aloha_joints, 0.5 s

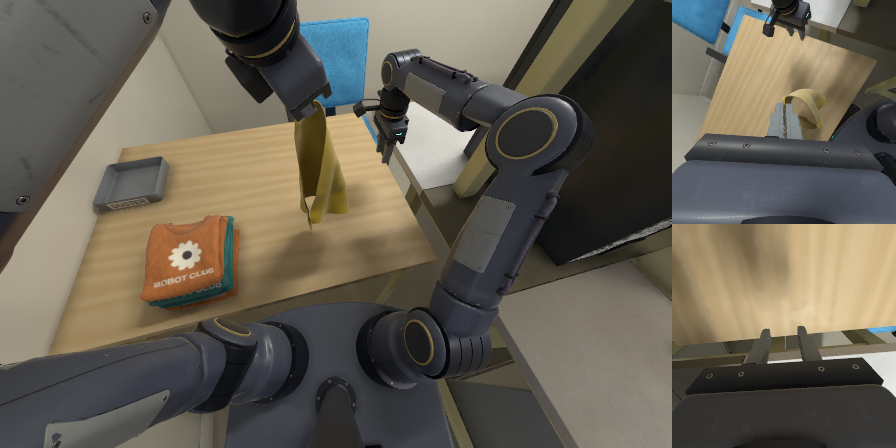R joints -1 37 14 67 -28 83 -80, 558 -191 129, 0 1 -100, 99 15 0, 38. L joints 59 -18 98 76 -7 82 -25, 349 10 408, 51 -20 -84, -78 -51 -35, 2. Torso joints 386. Base. Head -5 58. Camera 41 -6 585, 53 -5 -85, -9 -100 0
[1.034, -0.309, 1.709, 1.329, -0.125, 1.431, -0.439, 0.02, -0.024, 0.643, 0.250, 1.175, -0.488, 1.441, -1.402, 0.35, 0.386, 0.000, 0.000, 0.000, -0.086, 1.013]

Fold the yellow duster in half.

[1.094, -0.415, 1.788, 1.403, 0.083, 1.356, -0.273, 0.00, -0.024, 0.719, 0.246, 1.081, -0.500, 1.455, -1.443, 0.35, 0.386, 0.000, 0.000, 0.000, -0.086, 1.013]
